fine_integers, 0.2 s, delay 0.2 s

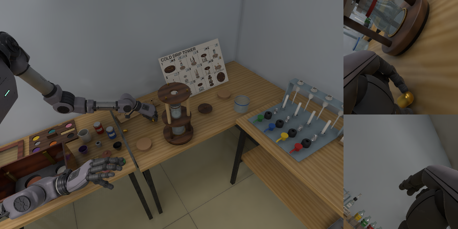R 399 -185 339, 87 -8 -49, 50 20 84, 96, tips 15 -12 123, 26 105 124, 5 106 125, -16 106 122, -40 102 103. L 519 381 17, 21 27 -94, -91 41 -8, 13, tips 15 -27 124, 22 -65 125, 5 -43 74, -11 -40 66, -27 -37 60. Base. Camera 593 -565 925, 4 73 -69, 99 -14 -10
39933,-18492,33905,14129,16553,7325,9600,1501,-1206,12306,2592,10544,12443,500,10635,12532,-1610,10620,12174,-3973,10203,10318,51872,38120,1669,-15384,23468,1679,1275,1463,-2658,12409,2210,-6536,12523,500,-4330,7427,-1131,-4008,6573,-2694,-3715,5961,0,0,0

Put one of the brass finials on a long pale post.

39946,-18478,33909,14151,16551,7330,9600,1499,-1201,12307,2592,10539,12445,500,10631,12533,-1610,10615,12175,-3972,10200,10320,51896,38095,1651,-15385,23461,1659,387,1485,-3183,12411,2185,-5866,12527,500,-4345,7390,-1132,-3963,6594,-2712,-3695,5972,21,6,1
